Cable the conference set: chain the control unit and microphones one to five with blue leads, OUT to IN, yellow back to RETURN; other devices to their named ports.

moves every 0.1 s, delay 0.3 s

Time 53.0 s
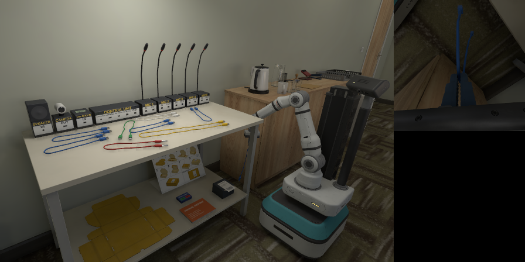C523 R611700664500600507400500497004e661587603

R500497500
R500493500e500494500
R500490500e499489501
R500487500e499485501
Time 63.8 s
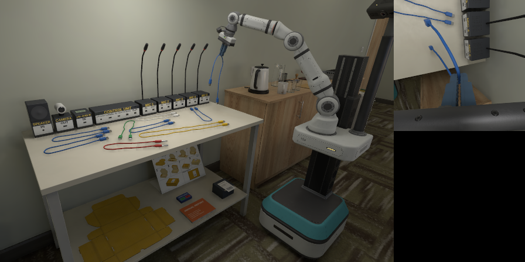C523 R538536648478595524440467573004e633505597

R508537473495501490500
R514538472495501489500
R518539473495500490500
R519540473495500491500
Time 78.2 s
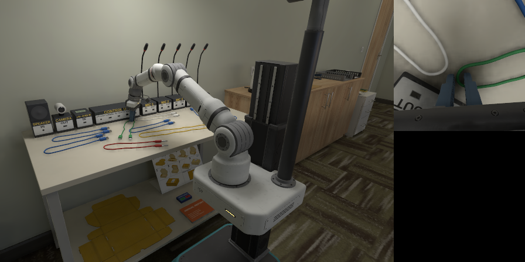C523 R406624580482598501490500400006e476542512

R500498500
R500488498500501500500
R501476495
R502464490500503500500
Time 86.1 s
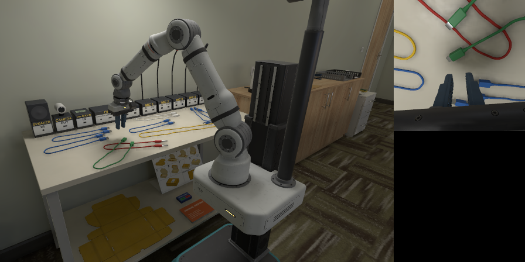C523 R412608519486598510441500419020e488502474

R502500555501505500500
R503500555500506500500
R503500554500506500500
R503500554501505500500
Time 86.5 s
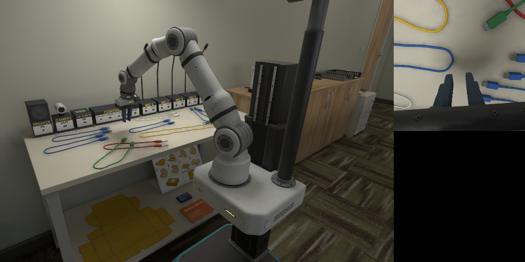C523 R412608545487598511434500425020e485509486

R503500554501505500500
R503501553500505500500
R502504550500504500500
R501510535501503500500
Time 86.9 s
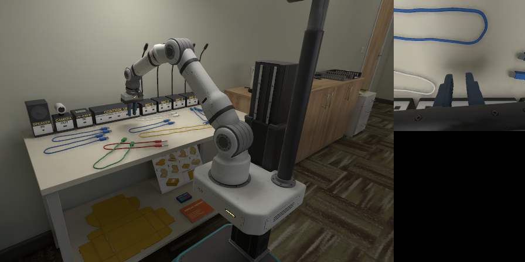C523 R413608566488598512429500429020e482520499

R501515519501502500500
R500510507
hold
hold
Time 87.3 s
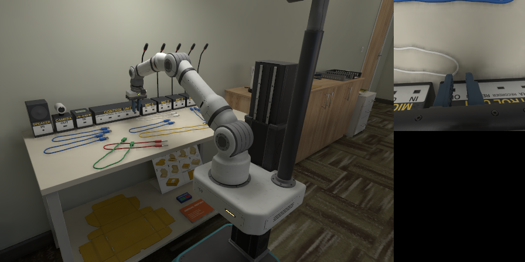C523 R413612584489599513425500434020e480533509

hold
R500504500500497500500
R499508499500493500500
R499511499500491500500
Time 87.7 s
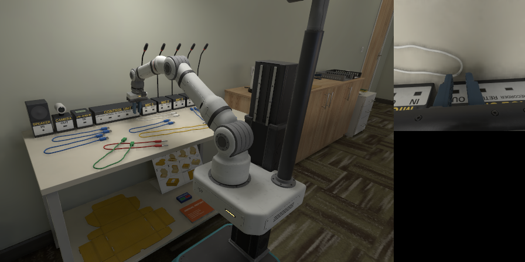C523 R413613585489598513425500434020e480533509

R499511499500491500500
R500513499500492500500
R500516499500493500500
R500516500500496500500
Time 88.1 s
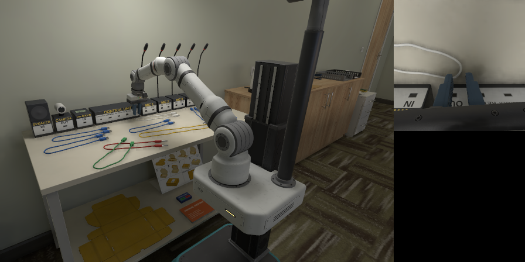C523 R413616585487598512432500427020e480535510

R499514500
R500508500
hold
hold
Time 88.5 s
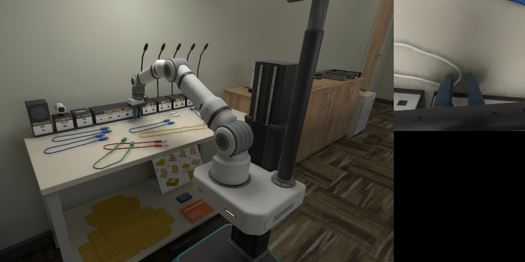C523 R413623584486599511438500421020e479537511

hold
R500500500500500500480
hold
hold
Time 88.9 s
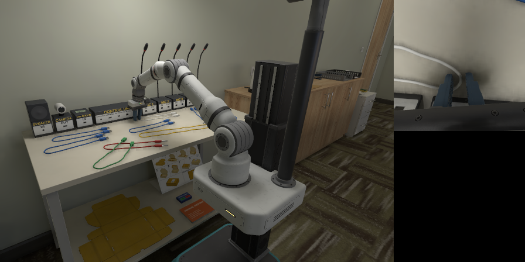C523 R413624584486599511438500421020e479537511

hold
hold
hold
R500498500
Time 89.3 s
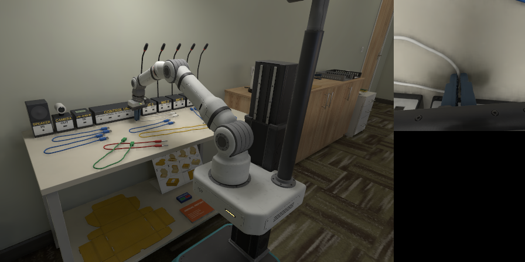C523 R413624584486598511438500421004e479537511

R501489501
R504477502
R508465503
R512458504
R514456505
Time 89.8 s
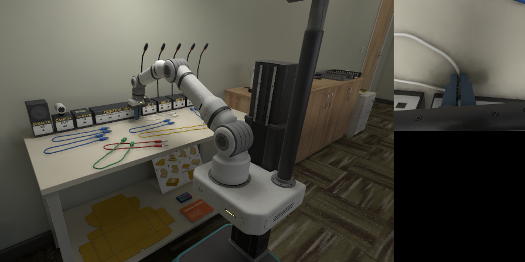C523 R414619585486598511438500421004e480535511

R515456506
R516456507
R519457507
R521459508
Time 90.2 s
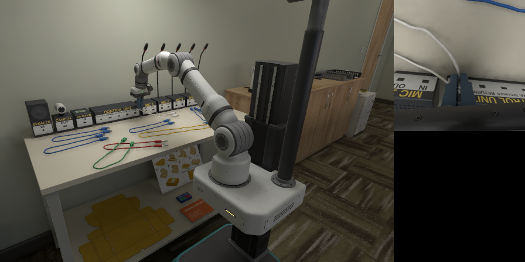C523 R419601587486598511438500421004e485528509

R523460509
R526462510
R528464510
R531466511
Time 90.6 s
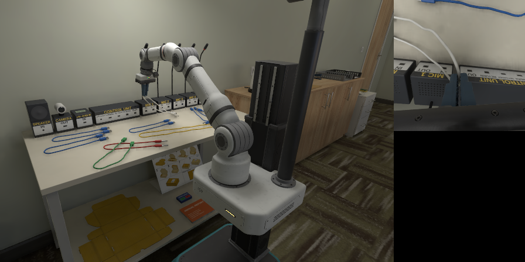C523 R429581592486598511438500421004e490524509

R533469512501500500500
R535471512
R536472512502500501500
R537475513502500501500
